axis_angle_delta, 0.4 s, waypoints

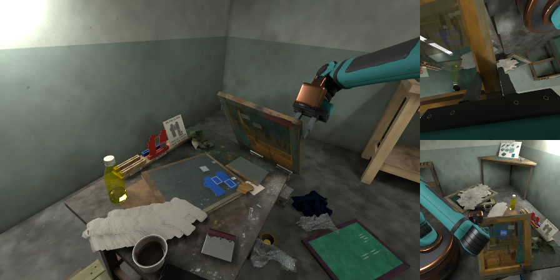R 579 -302 267, 2 73 -68, -100 3 0, 34. Camera 395 325 569, 57 -64 -52, -72 -69 6

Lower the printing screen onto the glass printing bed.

position: -0.2 2.2 -1.5; rotation: -1.00 0.04 0.01 4.9; gripper: 2.2
